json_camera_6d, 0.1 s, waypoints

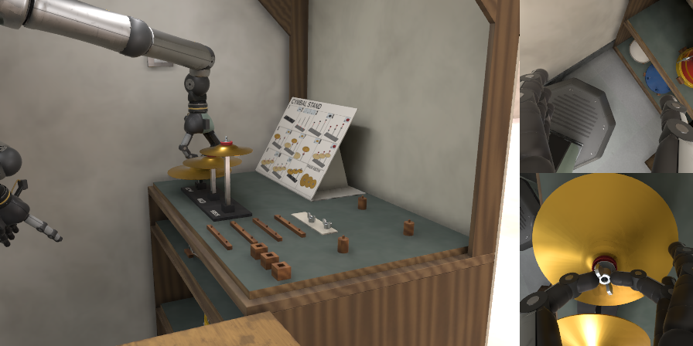R -187 -42 1566, 1 97 22, 82 -14 56, 10, tips 0 -17 129, 23 78 145, 0 11 131, -23 78 145. L -609 170 1347, 21 68 70, 96 -1 -28, 126, tips 0 76 145, 23 -74 147, 0 -74 147, -23 -74 147. Base. Camera 1254, -1 -97 -24
{"right": {"position": [-0.187, -0.042, 1.566], "rotation": [-0.574, -0.177, 0.799, 0.818, -0.138, 0.558], "gripper": 0.010, "thumb": [0.000, -0.017, 0.129], "index": [0.023, 0.078, 0.145], "middle": [0.000, 0.011, 0.131], "ring": [-0.023, 0.078, 0.145]}, "left": {"position": [-0.609, 0.170, 1.347], "rotation": [0.187, -0.731, 0.656, 0.960, -0.005, -0.280], "gripper": 0.126, "thumb": [0.000, 0.076, 0.145], "index": [0.023, -0.074, 0.147], "middle": [0.000, -0.074, 0.147], "ring": [-0.023, -0.074, 0.147]}, "base": [0.000, 0.000, 0.000]}

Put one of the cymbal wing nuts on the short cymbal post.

{"right": {"position": [-0.188, -0.059, 1.561], "rotation": [-0.868, -0.105, 0.486, 0.497, -0.199, 0.844], "gripper": 0.014, "thumb": [0.000, -0.019, 0.129], "index": [0.023, 0.081, 0.144], "middle": [0.000, 0.014, 0.130], "ring": [-0.023, 0.081, 0.144]}, "left": {"position": [-0.609, 0.170, 1.346], "rotation": [0.188, -0.731, 0.656, 0.960, -0.004, -0.280], "gripper": 0.126, "thumb": [0.000, 0.076, 0.145], "index": [0.023, -0.074, 0.147], "middle": [0.000, -0.074, 0.147], "ring": [-0.023, -0.074, 0.147]}, "base": [0.000, 0.000, 0.000]}
